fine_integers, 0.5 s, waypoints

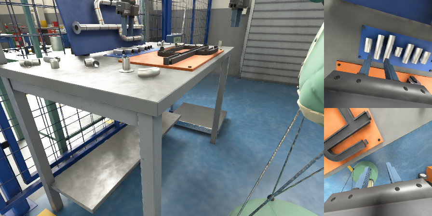R 502 -449 942, 0 0 -100, -9 -100 0, 46. L 870 -53 905, 14 2 -99, 17 -99 1, 34. Camera 182 568 943, 55 -72 -43, -79 -61 1
50243,-44919,94197,31379,-1406,-42,4637,87036,-5321,90471,-31162,-2637,-2179,3441

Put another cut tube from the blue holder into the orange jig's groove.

50239,-44920,94184,31386,-1396,-53,4637,88961,-549,85996,-31288,-2708,-25,3441
